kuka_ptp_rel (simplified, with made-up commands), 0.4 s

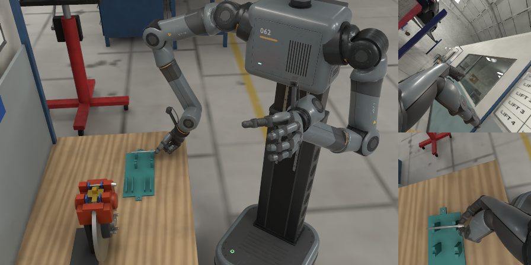R joints 26 73 -118 104 -6 -59 -65, 232 -457 34, 74 -39 -54, -66 -28 -70, 0, tips 16 34 123, 24 56 124, 6 44 67, -13 40 59. L joints -1 14 -23 129 -47 -37 127, 559 137 586, 81 -58 4, -55 -79 -27, 96, tips 17 13 122, 29 -106 123, 6 -107 125, -18 -107 121. Torso joints 812. Camera 1218 428 1121, -66 -45 -60, -56 83 0

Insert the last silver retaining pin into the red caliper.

R: PTP_REL {A1 2.20, A2 5.03, A3 0.11, A4 7.88, A5 0.83, A6 -2.63, A7 -2.97}
R: SET_middle({middle_x 0.0, middle_y 1.0, middle_z -1.5})
